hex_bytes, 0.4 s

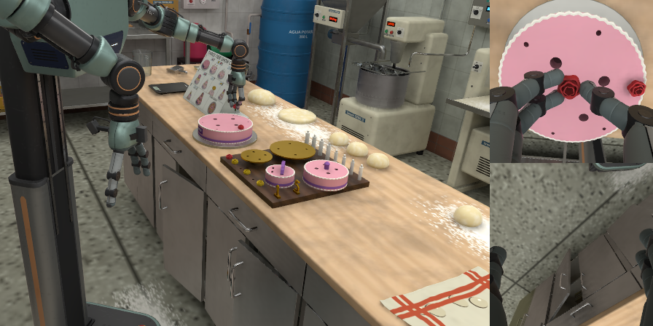R -222 460 875, 0 100 0, 22 0 98, 126, tips 0 -75 146, 12 74 147, -12 74 147. L -4 587 1883, -1 100 3, 50 3 -86, 14, tips 0 16 145, 12 -15 147, -12 -14 146. Base. Camera 727, 2 41 91, 100 -6 0

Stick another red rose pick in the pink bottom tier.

8008047FF8008008000008008008008008008008008008009225328F17F07F7842FFF8007DC7E780081A7F58008257E8800800800
